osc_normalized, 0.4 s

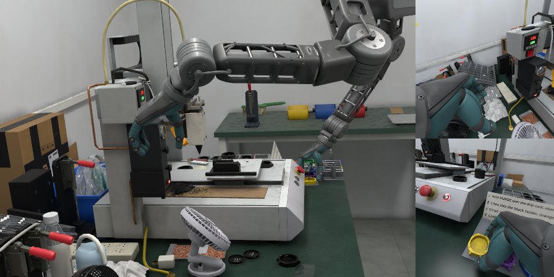R 294 -151 19, -19 39 -90, 89 45 1, 34, tips 15 13 124, 15 82 125, 6 44 74, -10 40 66. L 230 690 367, 16 -29 -94, -88 -48 0, 60, tips 15 -9 125, 21 -84 125, 5 -84 125, -13 -85 122. Base. Camera -496 1452 629, 60 -76 -24, -80 -60 -7

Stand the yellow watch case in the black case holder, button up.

[0.005, 0.000, 0.059, -0.006, -0.005, 0.000, 0.62, 0.006, 0.054, -0.006, 0.006, -0.056, -0.005, 0.005, 0.000, -0.030, 0.000, 0.000, -0.024, 0.000, 0.000, 0.000, 0.000, 0.000, 0.000, -0.25, 0.000, 0.000, 0.000, 0.000, 0.000, 0.000, 0.000, 0.000, 0.000, 0.000, 0.000, 0.000, 0.000, 0.000, 0.000]
